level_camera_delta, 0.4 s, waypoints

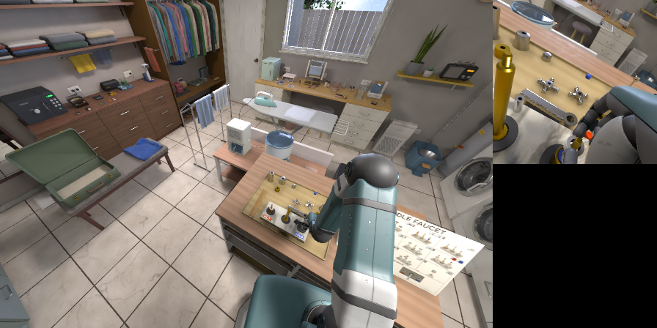R 305 851 385, -22 97 13, 60 3 80, 8, tips 18 30 106, 18 62 108, 7 45 63. Base. Camera 941, 0 71 70, 100 0 0

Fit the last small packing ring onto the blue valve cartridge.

R500509499500500500492t500508496i502489494m500500500 B500500500
